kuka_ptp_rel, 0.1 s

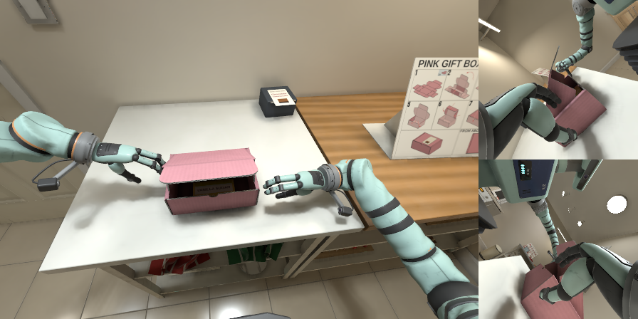R joints 19 41 -6 109 153 -81 -61, 404 -139 935, 11 82 -56, -19 57 80, 53, tips 13 7 105, 18 72 105, 4 73 105. L joints 100 78 -104 104 -20 49 72, 476 152 956, 1 -39 -92, -1 92 -39, 54, tips 13 -6 105, 18 -72 106, 4 -72 105. Torso joints 204. Base. Head -8 38. Camera 169 -12 1323, 66 -11 -74, -14 -99 2

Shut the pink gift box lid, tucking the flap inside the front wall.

R: PTP_REL {A1 1.41, A2 4.11, A3 0.96, A4 4.02, A5 -1.32, A6 2.67, A7 5.19}
L: PTP_REL {A1 -1.04, A2 -0.85, A3 0.18, A4 0.26, A5 0.38, A6 -1.25, A7 -0.40}
L: GRIP(54.2)
